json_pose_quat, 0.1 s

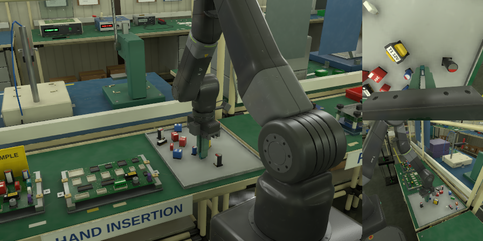R 491 -88 28, 0 0 -100, -100 -6 0, 10. Camera -296 487 588, 77 -48 -42, -53 -85 -1
{"arm": {"position": [0.491, -0.088, 0.028], "rotation": [0.002, -0.726, 0.687, 0.002], "gripper": 0.010}}

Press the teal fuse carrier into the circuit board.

{"arm": {"position": [0.491, -0.084, 0.037], "rotation": [0.001, -0.743, 0.669, 0.002], "gripper": 0.000}}
